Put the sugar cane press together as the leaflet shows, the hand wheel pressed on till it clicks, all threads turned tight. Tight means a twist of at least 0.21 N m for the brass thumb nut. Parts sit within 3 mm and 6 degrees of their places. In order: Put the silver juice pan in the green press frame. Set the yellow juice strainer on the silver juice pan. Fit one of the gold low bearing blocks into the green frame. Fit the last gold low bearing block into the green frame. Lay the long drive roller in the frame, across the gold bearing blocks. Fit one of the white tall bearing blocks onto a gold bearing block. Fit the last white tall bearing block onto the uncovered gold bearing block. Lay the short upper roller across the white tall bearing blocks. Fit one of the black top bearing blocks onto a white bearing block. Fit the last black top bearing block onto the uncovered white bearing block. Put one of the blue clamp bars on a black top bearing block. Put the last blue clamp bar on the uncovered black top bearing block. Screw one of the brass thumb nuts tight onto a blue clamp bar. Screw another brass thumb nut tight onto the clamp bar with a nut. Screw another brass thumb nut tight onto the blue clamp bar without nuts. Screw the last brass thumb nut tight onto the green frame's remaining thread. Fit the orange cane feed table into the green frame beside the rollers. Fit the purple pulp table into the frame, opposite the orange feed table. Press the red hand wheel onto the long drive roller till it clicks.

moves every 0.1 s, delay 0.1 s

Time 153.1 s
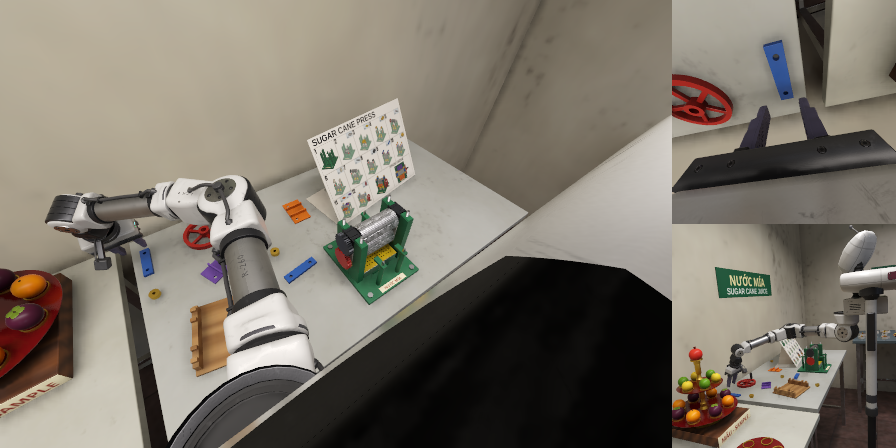C549 R350646359480593532415500447041e450577328 E466549

R501512498
R501524496
R500533495
R499531498
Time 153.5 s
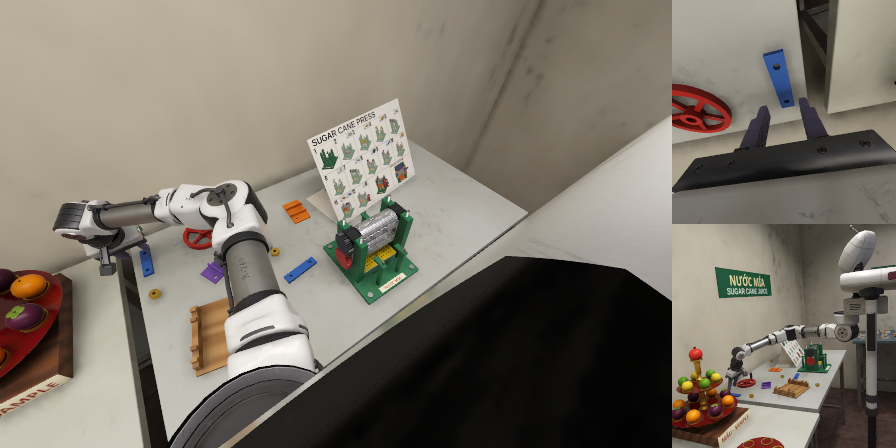C549 R350652358480593532415500447041e450580328 E466549

R500526499
R501518500
R500510500
hold
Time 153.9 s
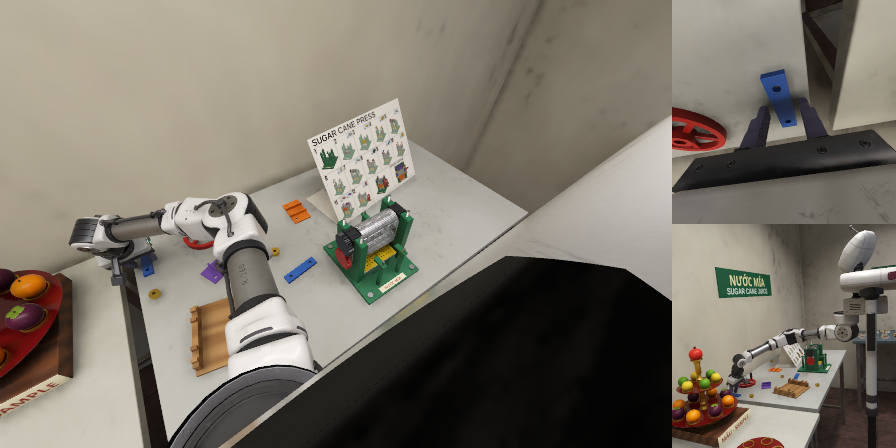C549 R350662357480593532415500447041e449586327 E466549

hold
hold
R500499500500500500460
Re500496500
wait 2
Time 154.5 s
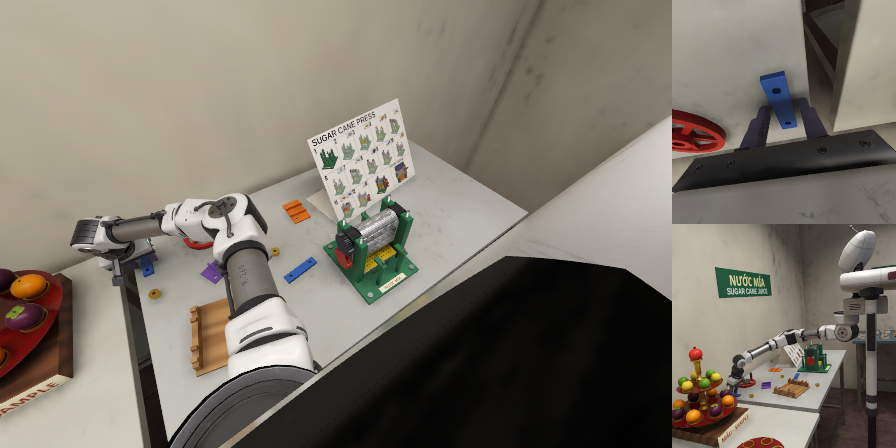C549 R350662358480593532415500447041e449586327 E466549

hold
hold
hold
hold
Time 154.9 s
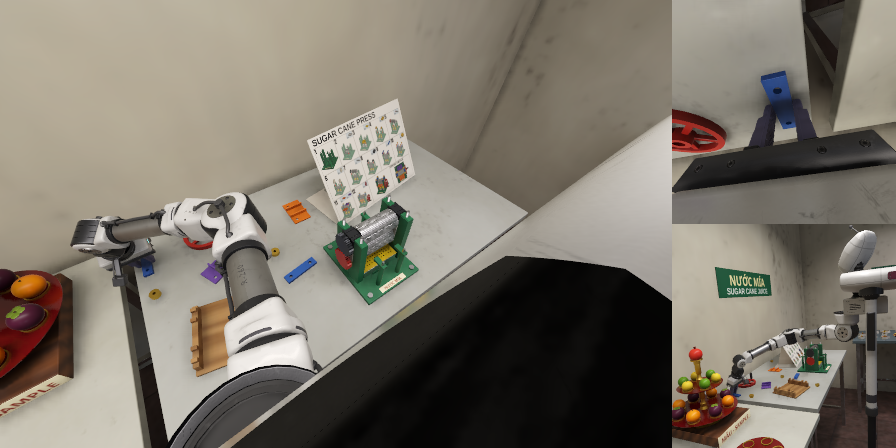C549 R350662357480593532415500447025e449586327 E466549

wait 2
R505488500500502500500
R513477500500505500500
R532469500500512501500
R551470500500519500500e542477515
R564472500500527500500e546476514
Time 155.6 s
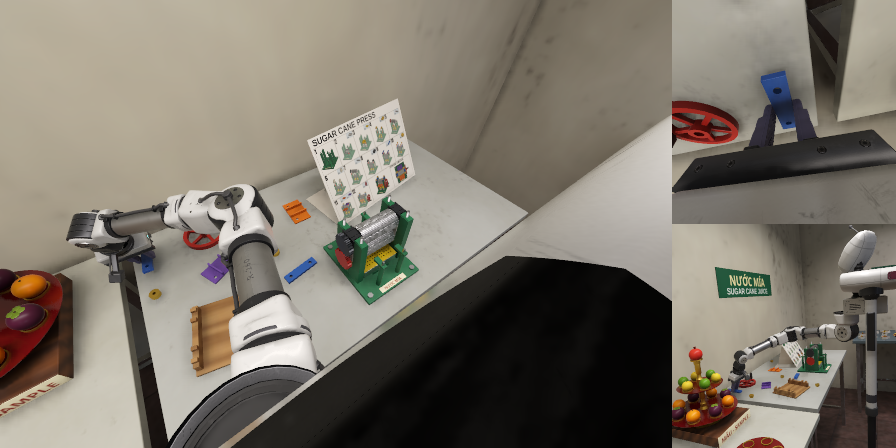C549 R356655357482593533411500454025e455582330 E466549

R568474500500532499500
R569474499500536500500e543480507
R569476499500539500500e538481504
R569476499500542499500
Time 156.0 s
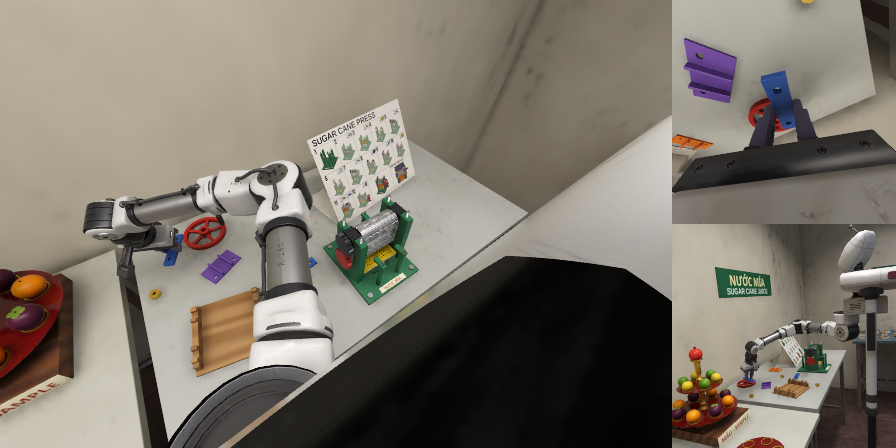C549 R383644357497593537400499494025e473573334 E466549

R570476497500544499500
R570476496500546499500
R570476496500547499500e540487496
R569475496500548499500e537475493
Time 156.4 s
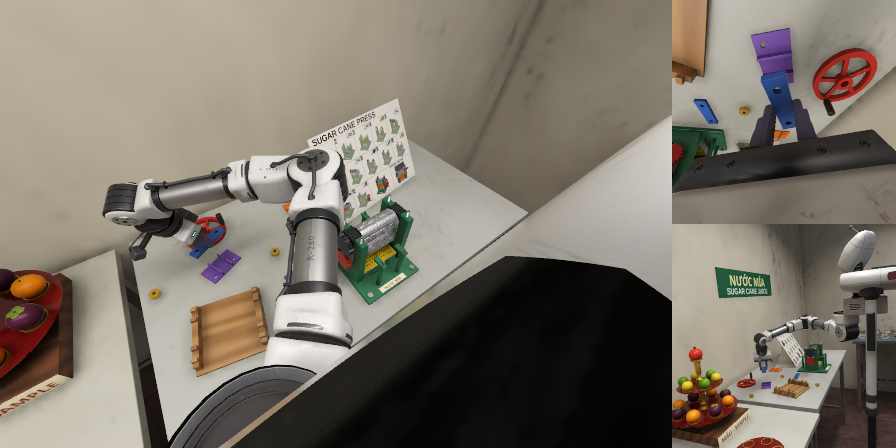C549 R411635355518593532414499552025e489567334 E466549

R568475495500549499500e541469489
R567475494500549500500e541470486
R567476494500548500500e544469481
R567475494500547499500e546471477
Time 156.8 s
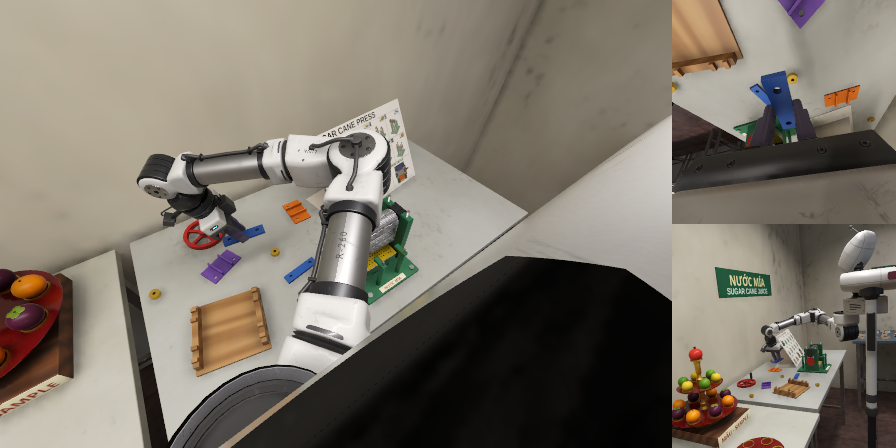C549 R438625353534593514465499594025e506557330 E466549

R566475494499546499500e548478474
R565476494499544500500e548485472
R564476495500542500500e548486468
R564478495500539500500e546488465
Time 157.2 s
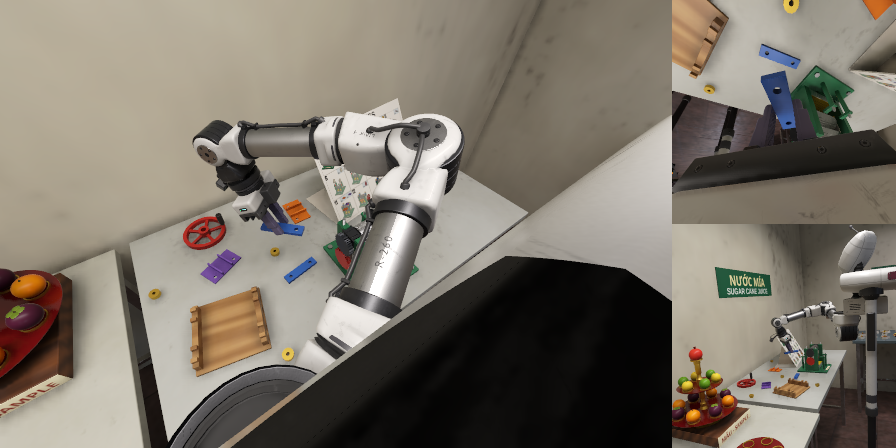C549 R465616350535593490528500596025e525548319 E466549

R564482495500536500500e542490463
R562490496499532500500e538494464
R557498497499526499500e531498469
R543503498500518499500e522500477
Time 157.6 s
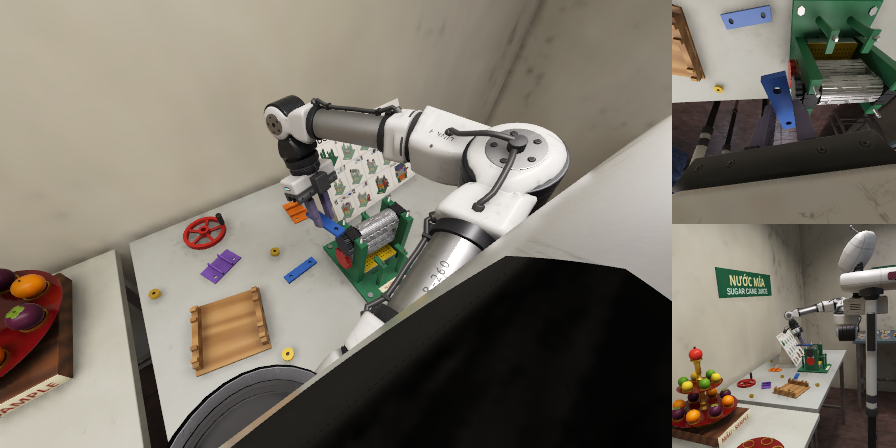C549 R491609348525593474572500569025e543544304 E466549

R529504499500511499500
R514502500
R504501500500501500500
R500500500
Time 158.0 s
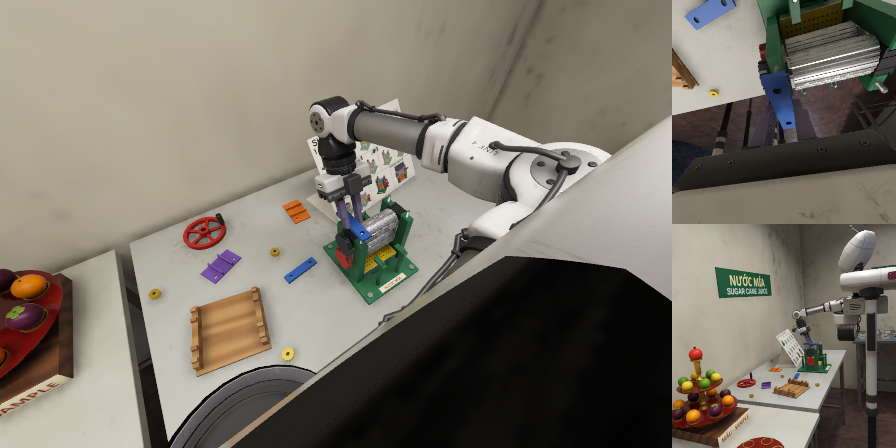C549 R504610347520593469584500555025e550544297 E466549

hold
hold
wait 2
R499504501501500501500
R499508503502499502500
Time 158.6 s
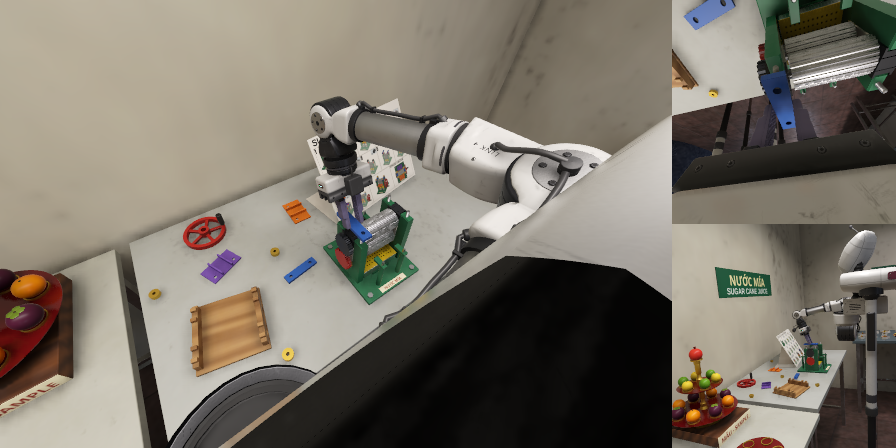C549 R504610347520593469584500555025e550544297 E466549

R499510502502499502500
R500509501
R500509500
R500509500
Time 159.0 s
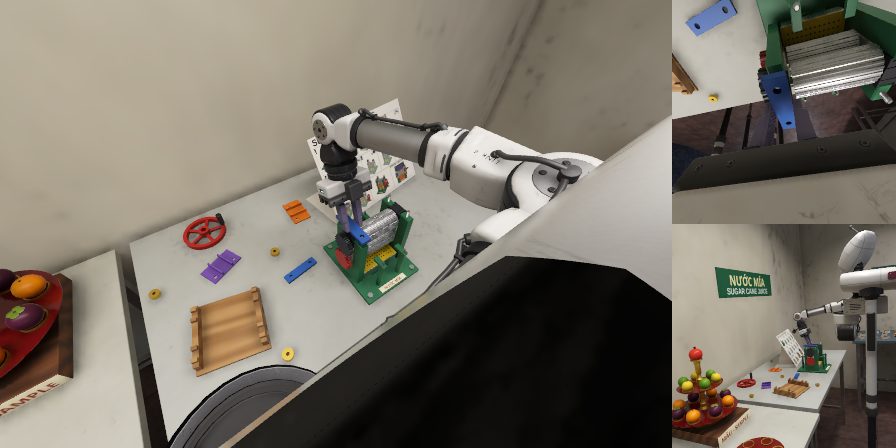C549 R504614348519594472583500556025e551547296 E466549

R500508500
R500507500
R500505500
hold
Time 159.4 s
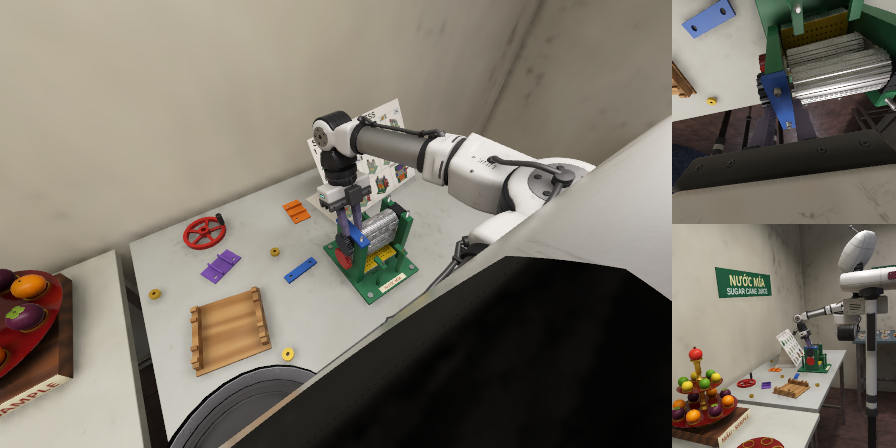C549 R504617348519594471583501556025e551549297 E466549

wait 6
R500501500500500500510
hold
hold
hold
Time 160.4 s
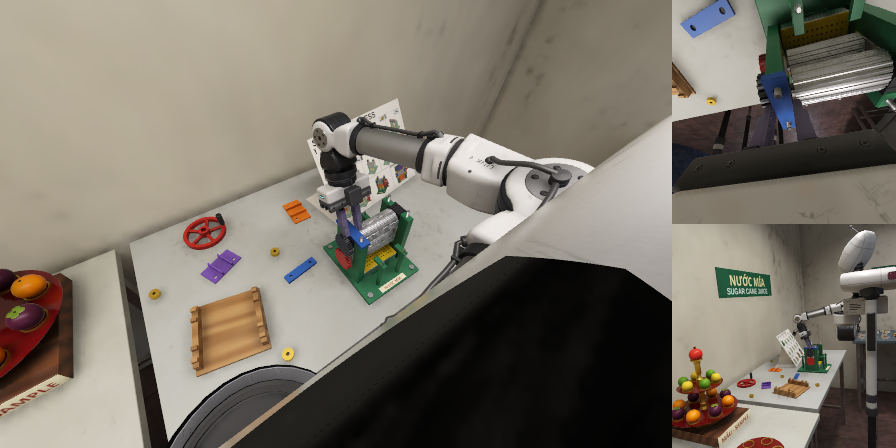C549 R504618348519594471583501556026e551549298 E466549

hold
hold
R500488500e499491497
R497477500501502500506e497485496
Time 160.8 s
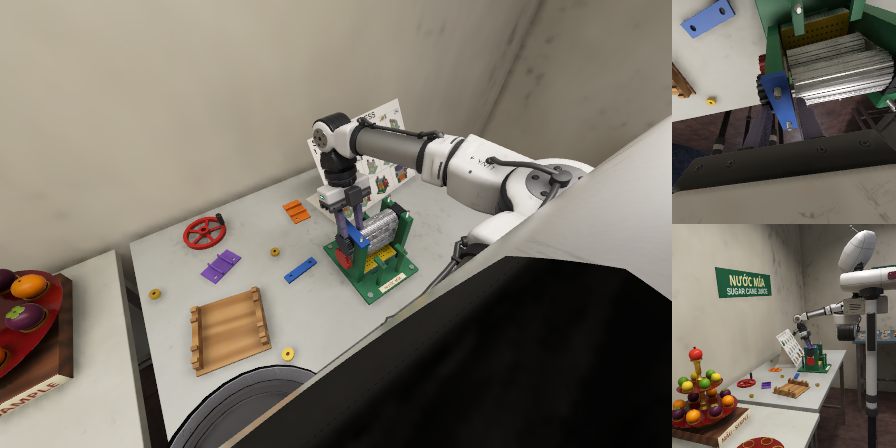C549 R504618348519594471583501556035e551549297 E466549

R485470501506513498500e493479497
R471474501510526497500e494489501
R462489502514539496500e495497504
R460510502516547496500e499510507
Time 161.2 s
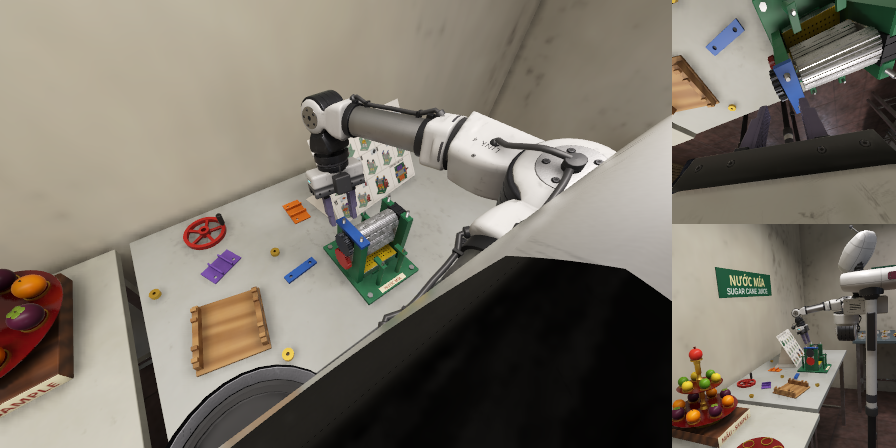C549 R496607349515596476594494534041e549543297 E466549

R461530502516550497500e500516509
R463544502515549499500
R467554501513545501500
R469556501511540502500
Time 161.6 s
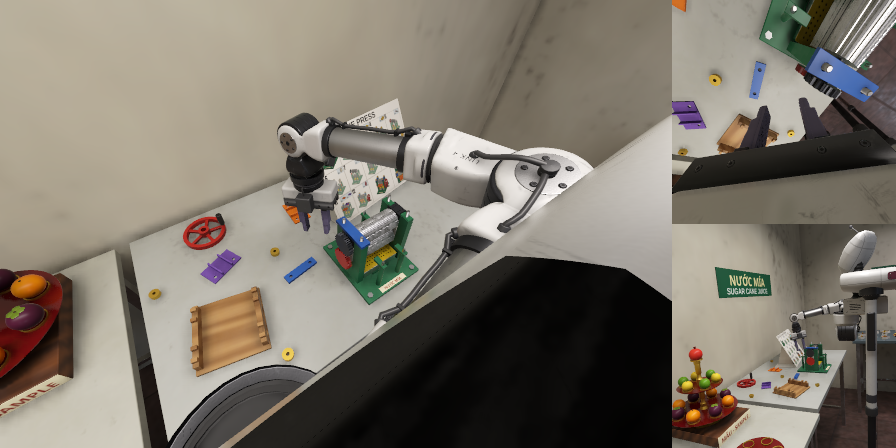C549 R481620350506599490593490465041e548548300 E466549

R472554501508532503500e492520516
R475549501506525503500e491519516
R482537500504516502500
R489524499503509501500
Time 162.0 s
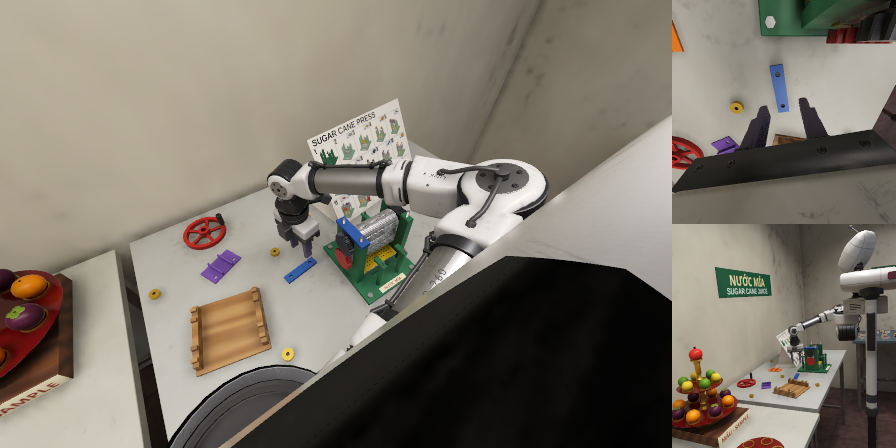C549 R470641350500600499571499429041e545556307 E466549

R495511500502504501500
hold
hold
hold
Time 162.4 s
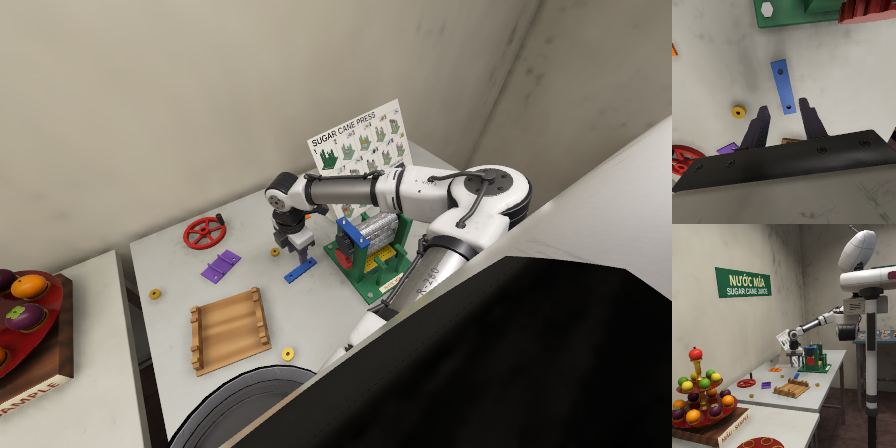C549 R468646350499600501567501425041e544559309 E466549

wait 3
R500514500499500499500
R501527499
R500536499499501499500e495518508
R500535499e495517507
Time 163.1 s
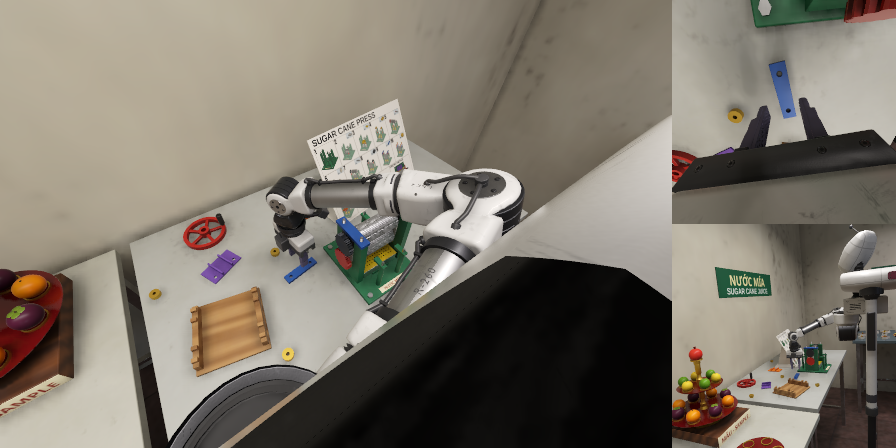C549 R468651350500600500567500425041e543563310 E466549

R500529499500500500500e495515506
R500520499
R500510500
R500504500
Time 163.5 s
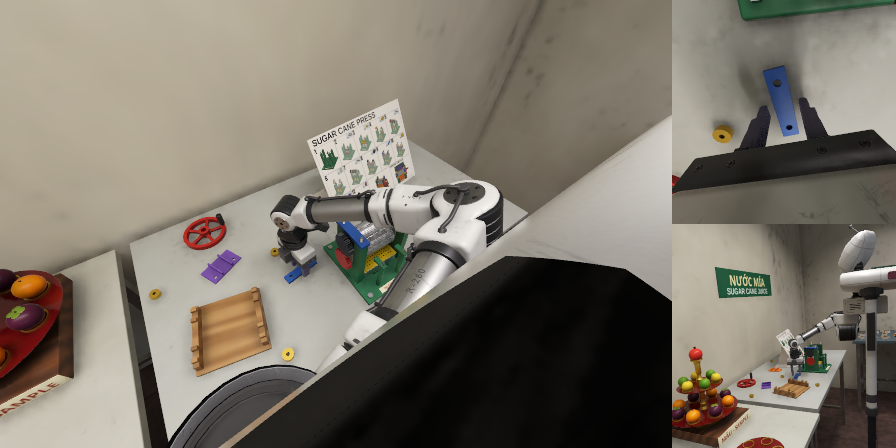C549 R468663350500600499566499425041e542569312 E466549

hold
R500500500500500500460
hold
hold
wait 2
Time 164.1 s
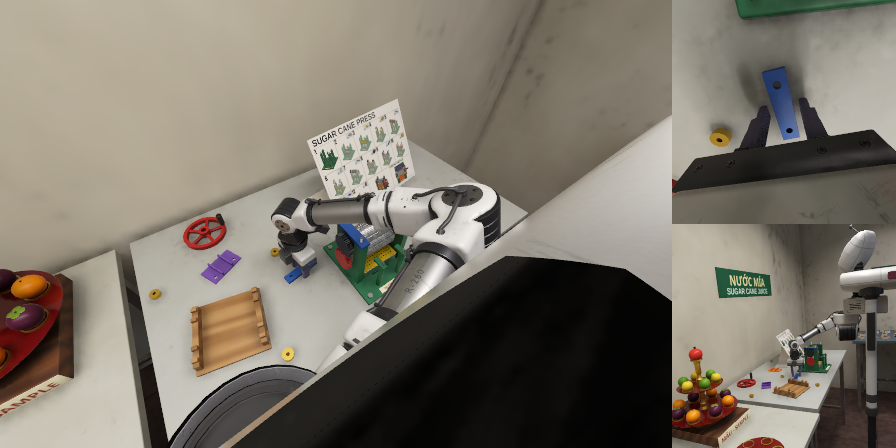C549 R468664350500600499566499425040e542569313 E466549

hold
hold
hold
R500488500
R500475500
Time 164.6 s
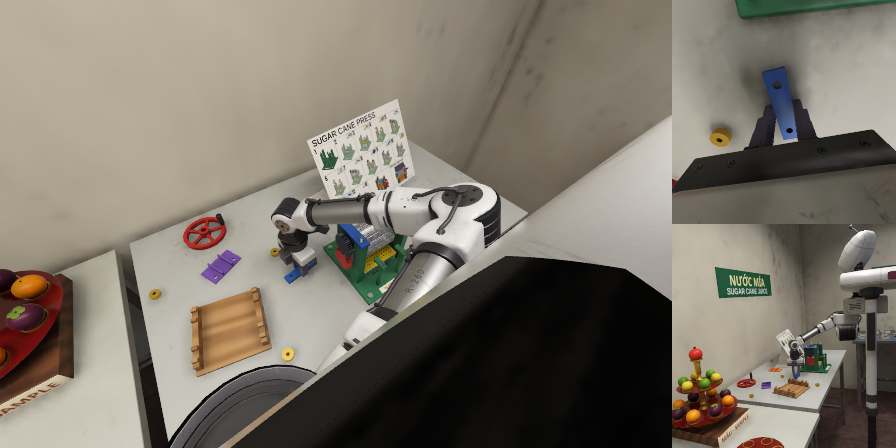C549 R468664350500600500566499425025e542569313 E466549

R500457501
R502445501e505468489
R509439503500497500500e508464484
R516440505500494500500e511468480
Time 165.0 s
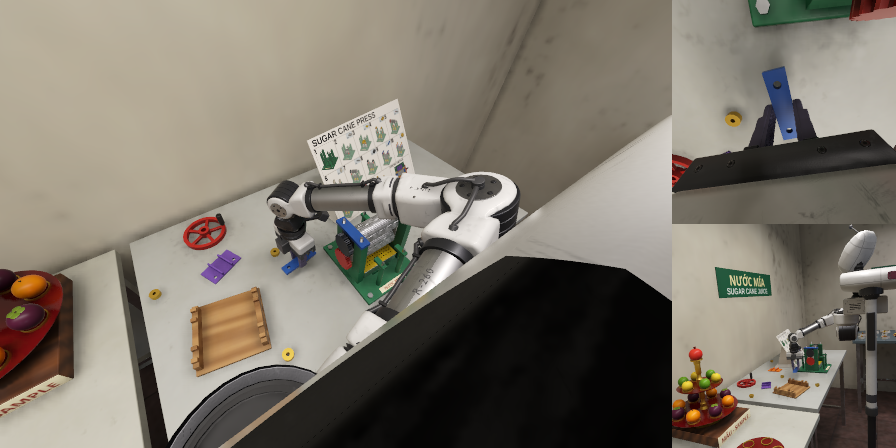C549 R468648350500600500566500425025e544561310 E466549

R523442507500490500500e514474477
R528444509499487500500e514478476
R532447510499483500500e514481475
R536452511500479500500
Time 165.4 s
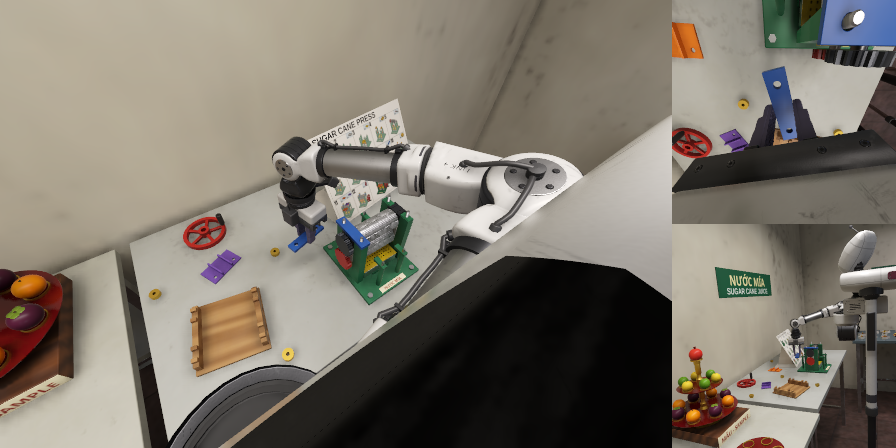C549 R477624352500600500576500435025e549549300 E466549

R544463513500471500500
R552475515499463500500
R558488517499458501500e518514481
R559496518500455501500e516515483
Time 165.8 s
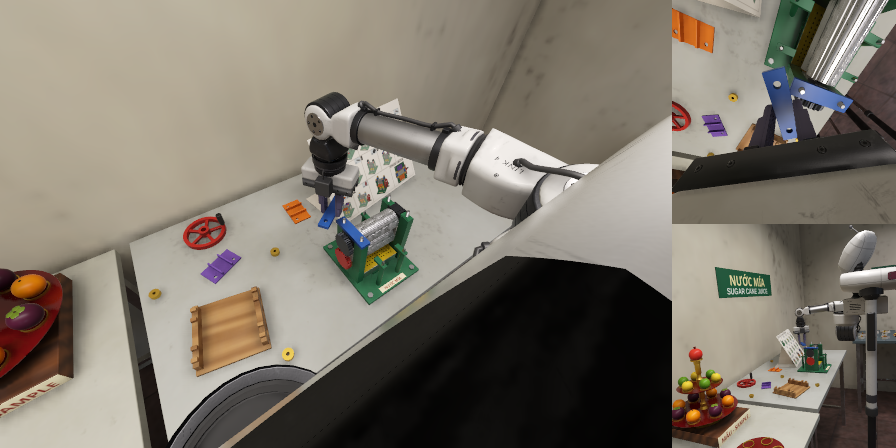C549 R494608357500600500595499468025e555548291 E466549

R560502518500456500500e514516485
R559504517500458500500e511518490
R555506516500465500500e509516491
R547505514500473500500e506512494
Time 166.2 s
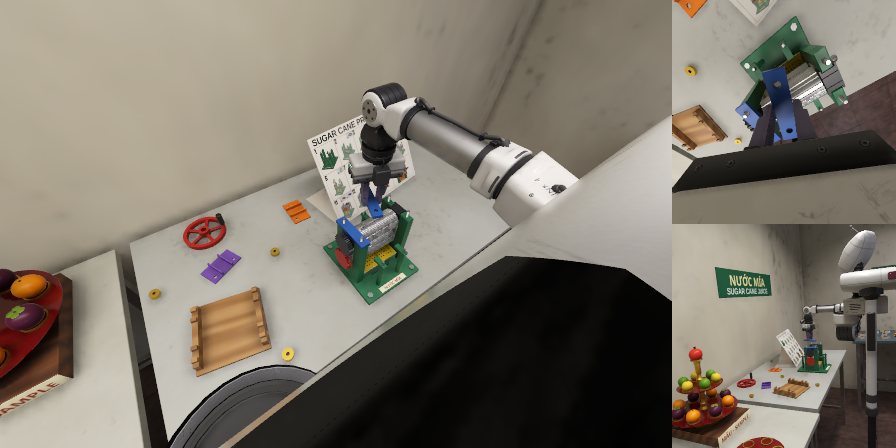C549 R519608364500600500596500528025e561555285 E466549

R535504510500482500500e503507497
R523502507500489500500
R511501504
hold
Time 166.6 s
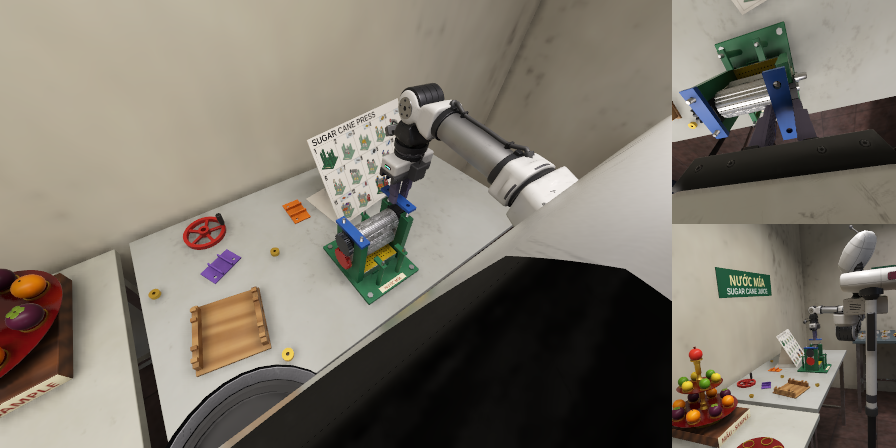C549 R534609368499600500584501554025e563558283 E466549

hold
hold
hold
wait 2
R500505501502499500500
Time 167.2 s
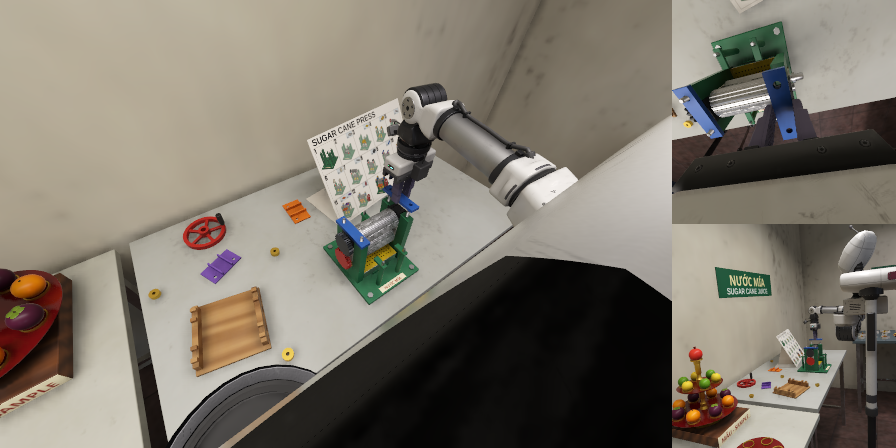C549 R535610369500600500584500555025e563559283 E466549

R500511503503499500500
R500513502
R500510501
R500509500
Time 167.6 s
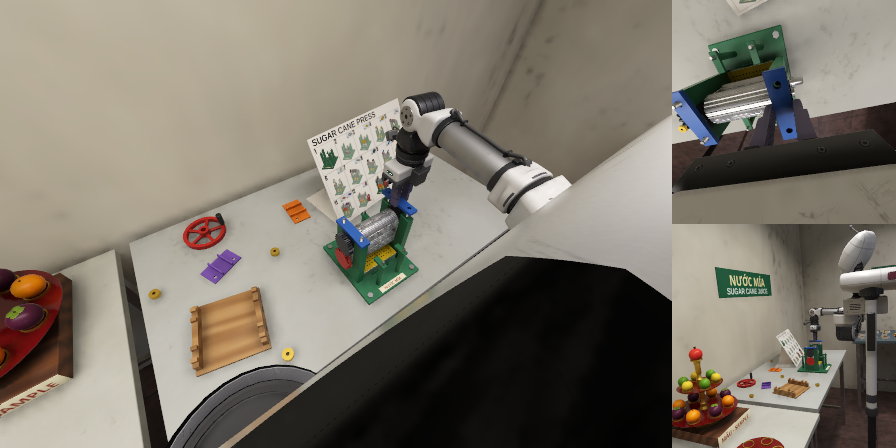C549 R535614370500600502583499556025e564561283 E466549

R500509500
R500509500
R500507500
R500504500
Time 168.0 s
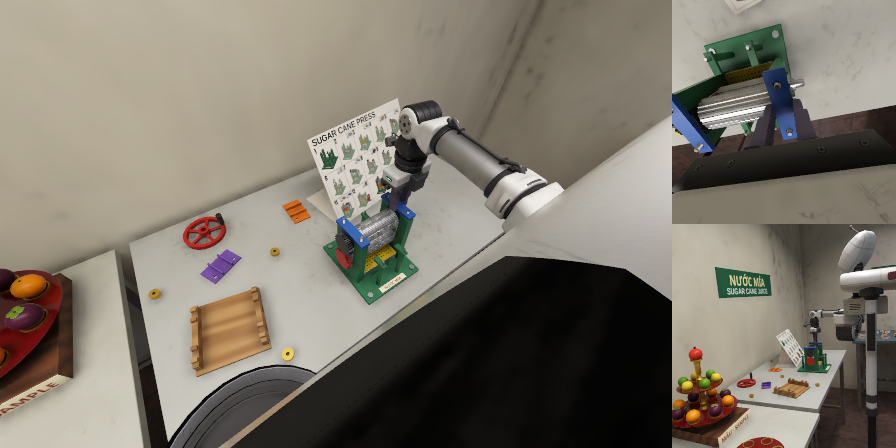C549 R535617370500600502583499556025e564563283 E466549

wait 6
R500501500
R500501500500500501510
hold
hold
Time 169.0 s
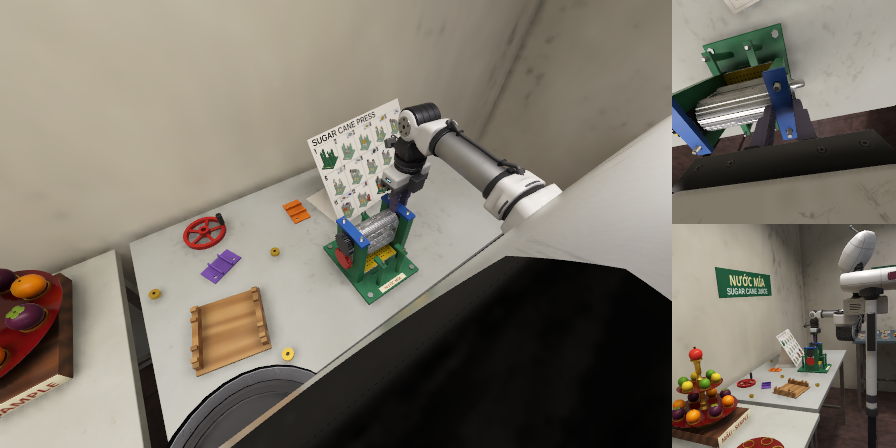C549 R535618370500600502583499556025e564564283 E466549

R500502500501500500500
hold
hold
hold
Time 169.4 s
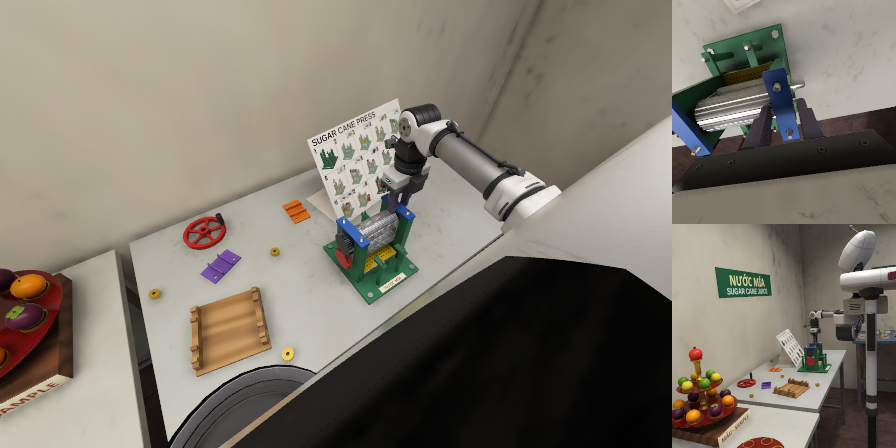C549 R535619370500600503583499556035e564564282 E466549

hold
R500488500e499490499
R497476500500498500508
R481469499500490500500
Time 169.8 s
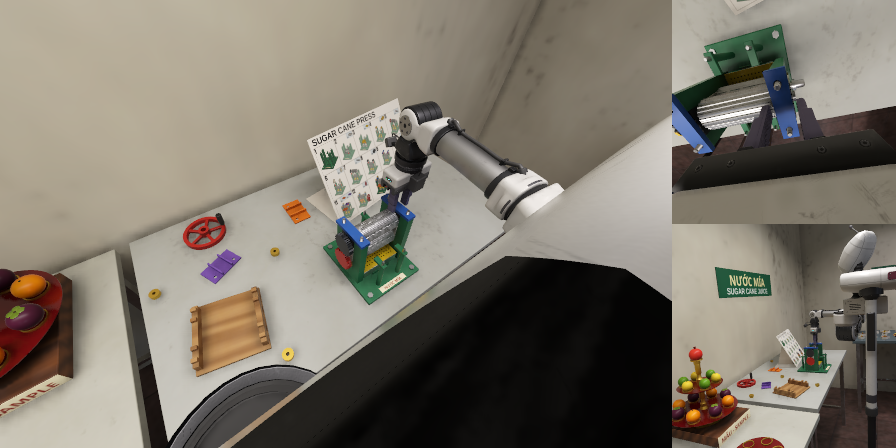C549 R535616370499600503583499556035e564563282 E466549

R462472498500480500500
R447481498500468499500e488490518
R440491497499459499500e486495522
R437499497499452499500e484501526
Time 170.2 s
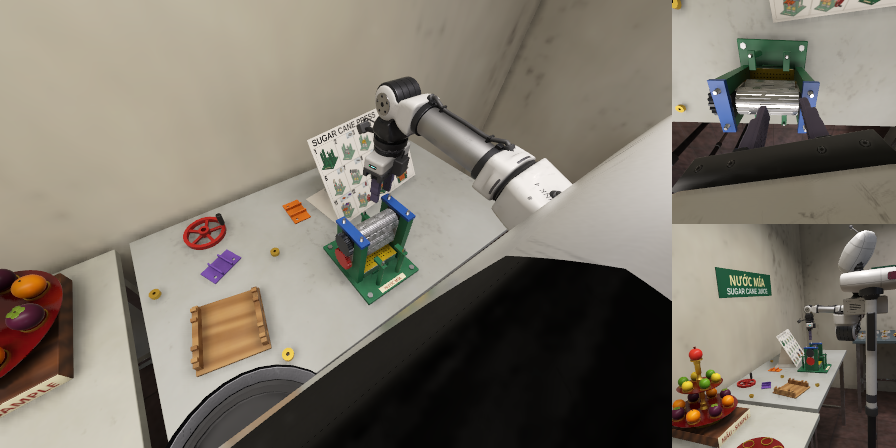C549 R519606369500600503560498580043e561558286 E466549

R439503497499448500500e483505527
R441510497499447500500e482510528
R443517496499447500500e480514529
R445526496499448500500e479518529
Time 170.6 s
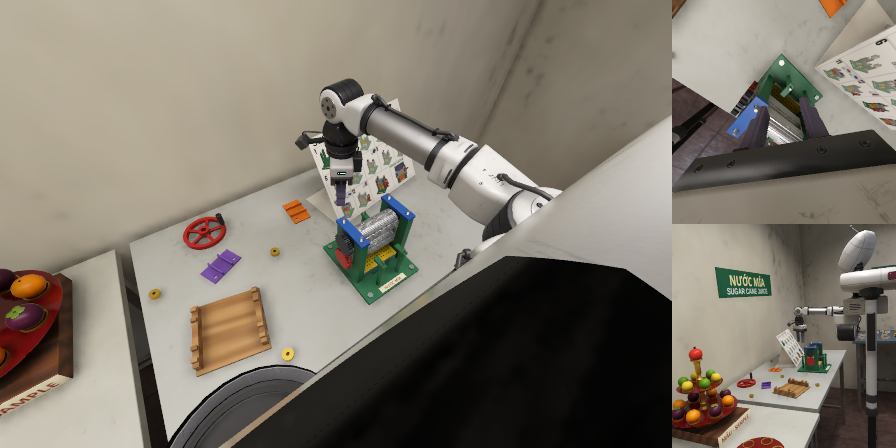C549 R494608368500600501492499600043e554559298 E466549

R447533497500450500500e477519528
R449538497500453500500e476521527
R451541497500457500500e474522526
R452542497499461500500e472522525
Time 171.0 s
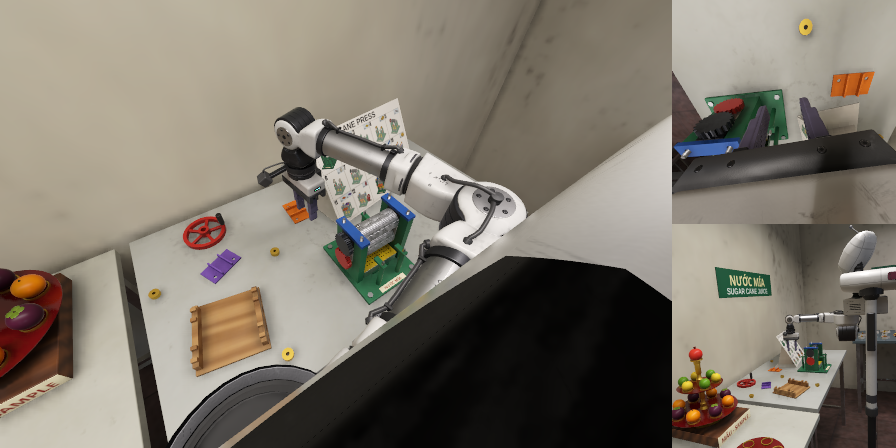C549 R473622367500600501430500571043e545567309 E466549

R453542497499465501500e470524524
R455539497500470501500
R460535497500476501500
R470527498500484500500
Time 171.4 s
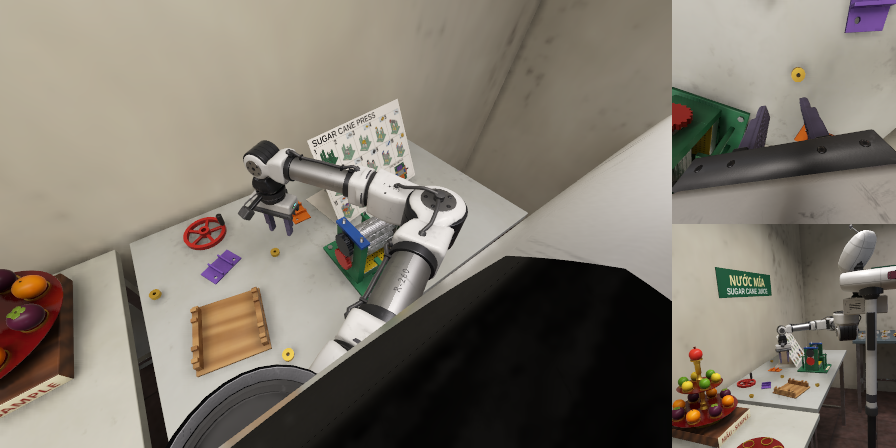C549 R454639366500600500405500532043e533577319 E466549

R480517499500491500500
R491508500501496500500
hold
hold
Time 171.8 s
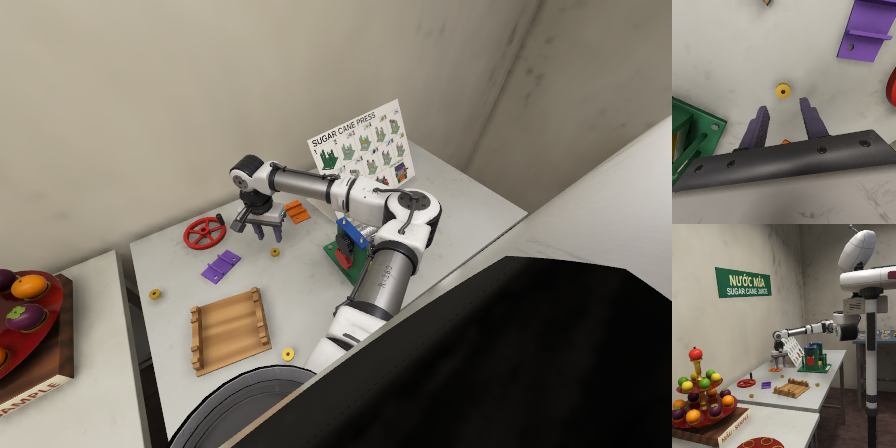C549 R447646365500600500402500519043e526581323 E466549

hold
R500500500
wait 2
R500506499499495500500
R500514498499491500500e500503500
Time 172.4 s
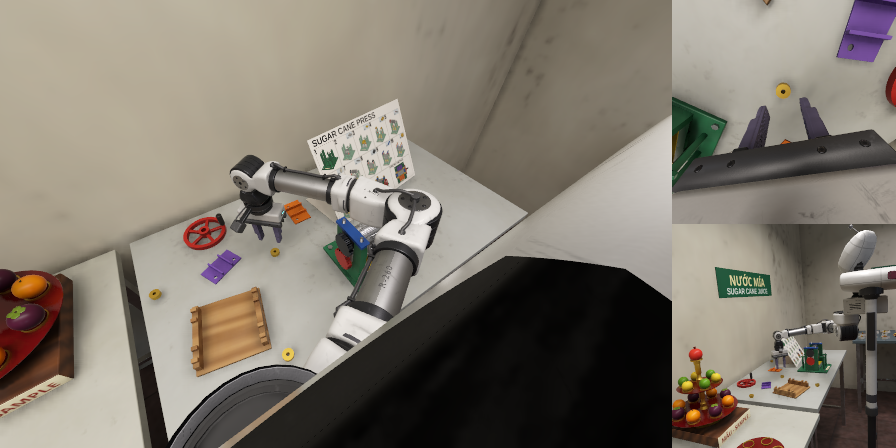C549 R447646365500600500402500519043e526581323 E466549

R500526498500491501500e499508500
R500532499500493501500e499515499
R500531499e498517499
R500525499
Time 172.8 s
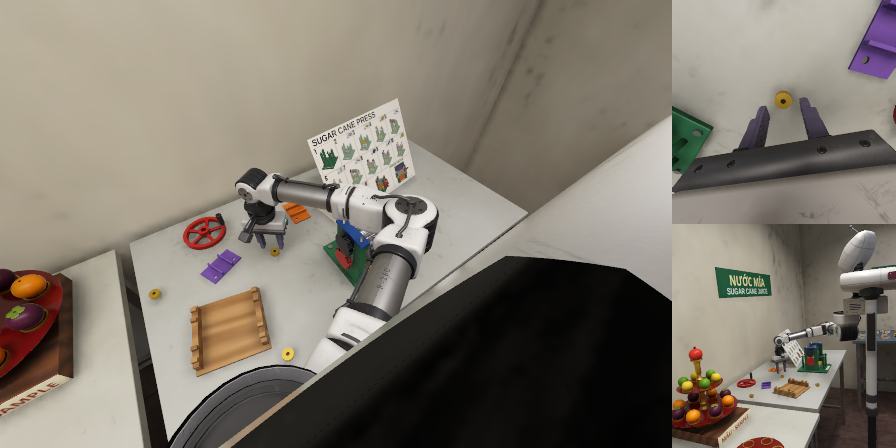C549 R447656365499600499400499508043e526585323 E466549

R500518500
R500513500
R500507500
hold
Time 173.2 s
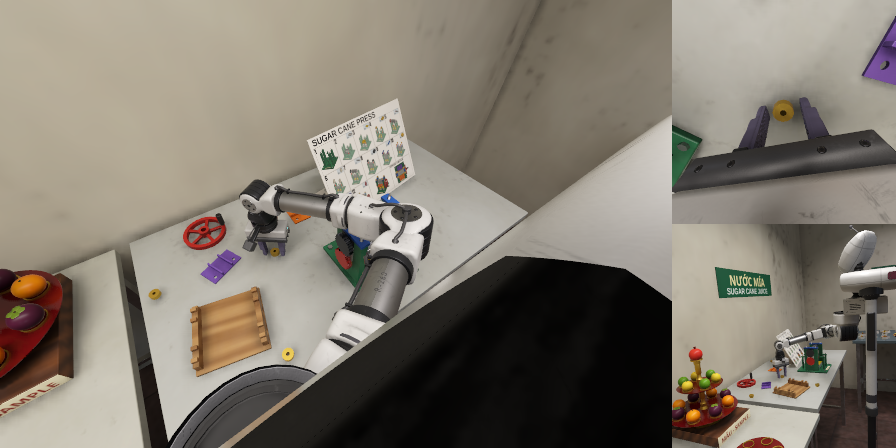C549 R447663365499600499400499508043e526589323 E466549

R500500500
R500500500500500500460
R500500500500500500460
R500500500500500500460
hold
R500500500500500500472
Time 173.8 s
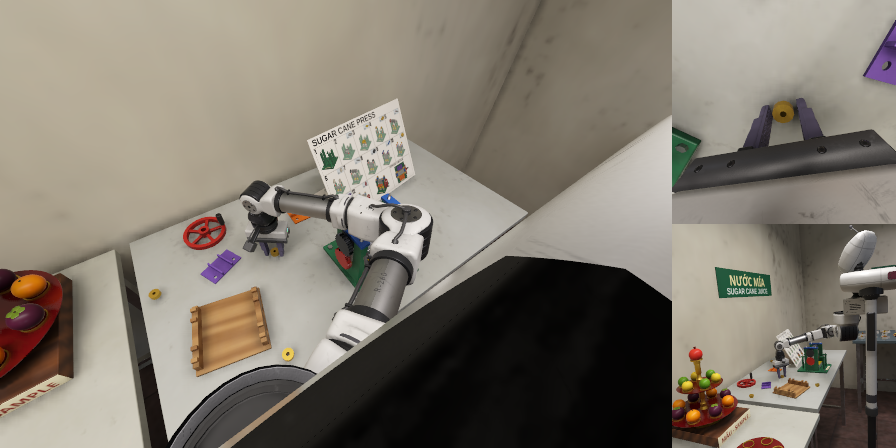C549 R447663365499600500400499508028e526590323 E466549

hold
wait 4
R501489500
R504476499500499500500
R514461498500498500500
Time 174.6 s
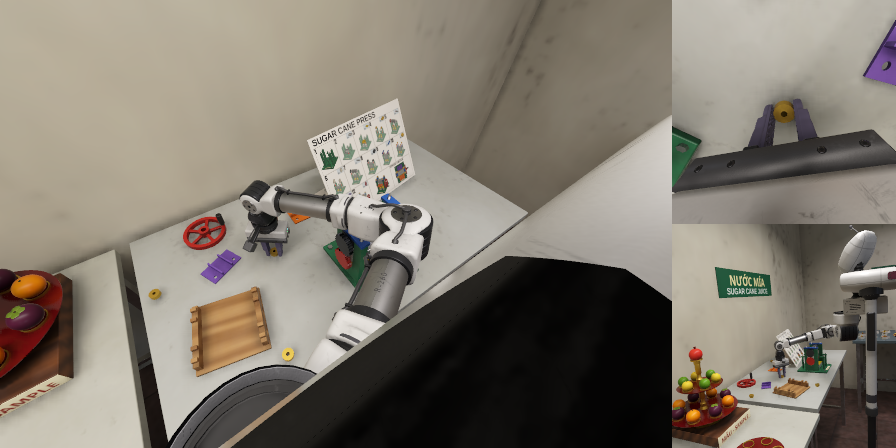C549 R447662365499600499400499508026e526589323 E466549

R526453497500496500500e524472489
R534449496500494500500
R537450495500492500500
R538451494499491499500
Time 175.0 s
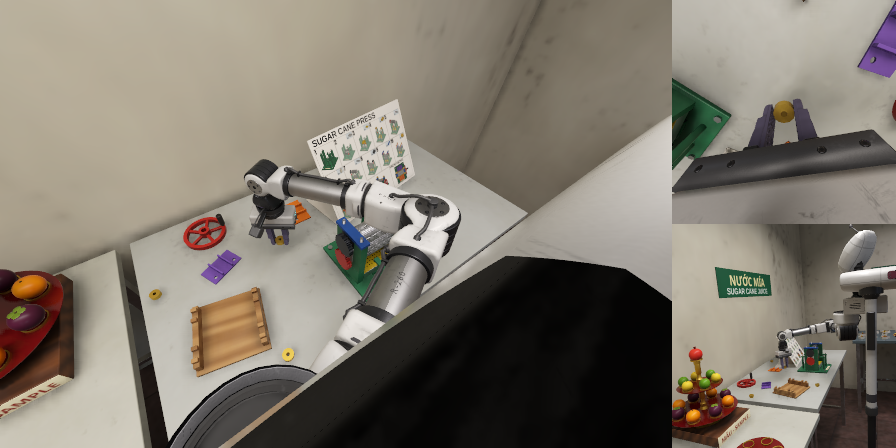C549 R456645364499600500400499502026e534580319 E466549

R538451494499490499500e527475478
R538451494499490500500e524473477
R539451494499489500500e524476475
R539451494500489500500e521478475
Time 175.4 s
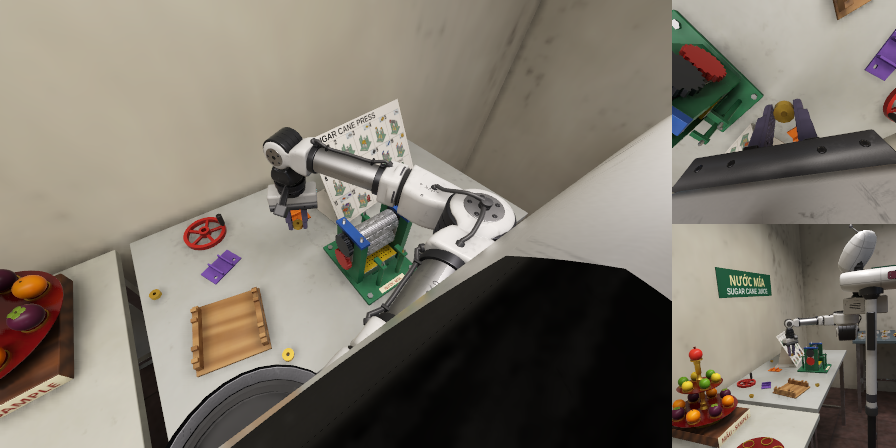C549 R471624361500600500401500489026e546569309 E466549

R539454494500490500500e520482475
R542473494500490500500e521491473
R544493494499491500500
R536506494499493500500
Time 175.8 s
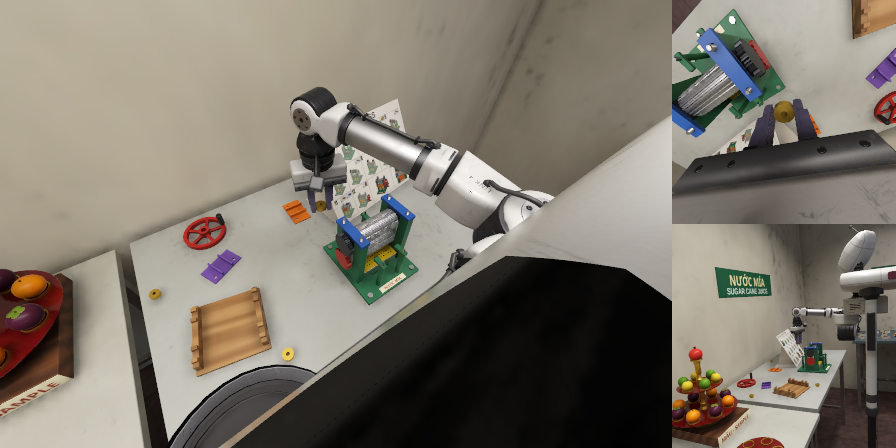C549 R487607358500600500403500474026e554562298 E466549

R524507496500496500500
R512505498
R505502500500500499500
hold
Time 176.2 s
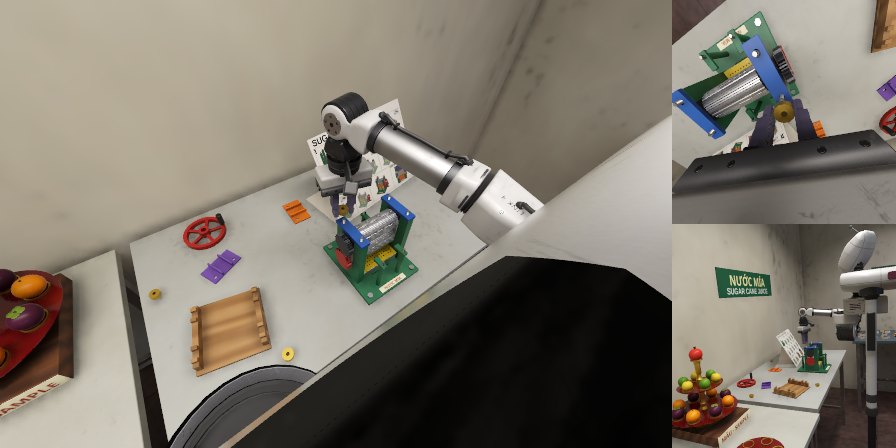C549 R499609356500600500405500467026e560565291 E466549

hold
hold
hold
hold
R500506499501500501500
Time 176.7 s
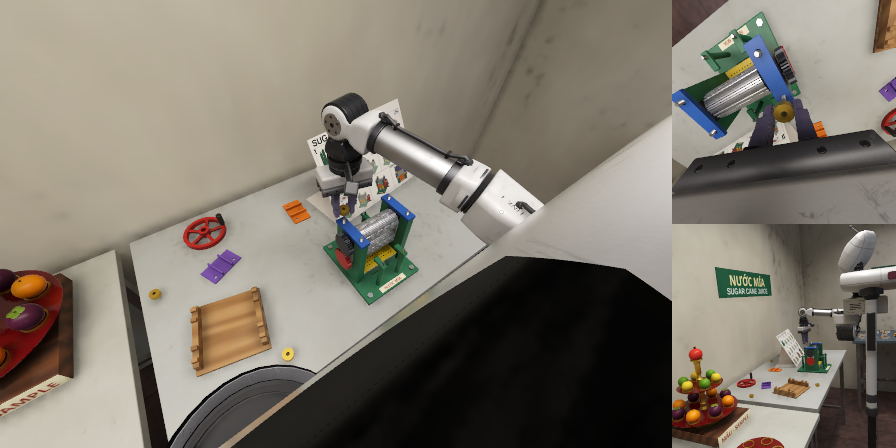C549 R499609356501600500405501467026e560565291 E466549

R501511498501500502500
R501512498501500502500
R501509499
R500507500e501500498
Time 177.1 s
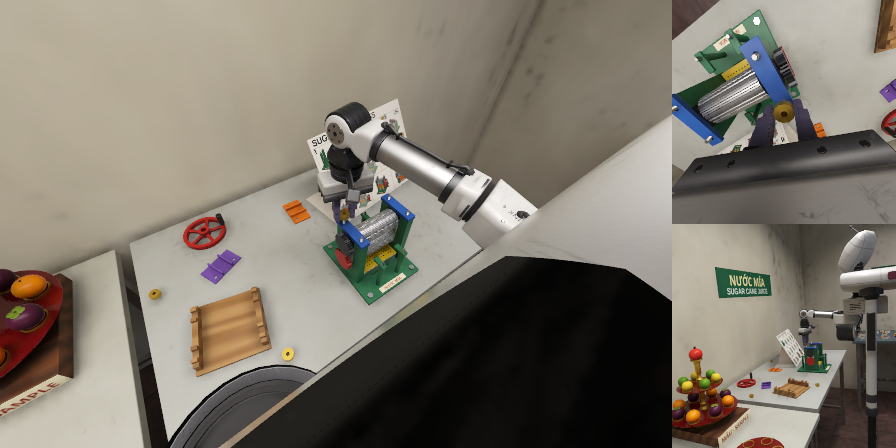C549 R499613356499600501405499467026e561568290 E466549

R500506500
R499505500
hold
hold
